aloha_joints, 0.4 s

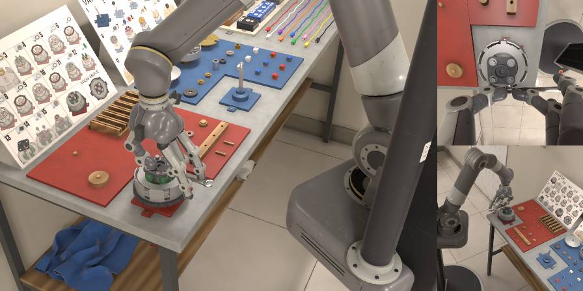R joints -16 20 28 116 -27 53 -171, 418 307 121, 1 2 -100, -88 -47 -1, 8, tips 0 -17 160, 30 94 176, 0 14 160, -30 94 176. Torso joints 754. Base. Camera -366 689 862, 65 -45 -61, -57 -82 1
[-0.272, 0.354, 0.495, 2.028, -0.466, 0.927, -2.981, 0.05, 0.000, -0.017, 0.160, 0.030, 0.094, 0.176, 0.000, 0.014, 0.160, -0.030, 0.094, 0.176, 0.754, 0.000, 0.000, 0.000]

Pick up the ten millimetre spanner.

[-0.256, 0.331, 0.499, 2.061, -0.452, 0.875, -2.981, 0.00, 0.000, 0.004, 0.145, 0.030, 0.094, 0.176, 0.000, -0.018, 0.135, -0.030, 0.094, 0.176, 0.754, 0.000, 0.000, 0.000]
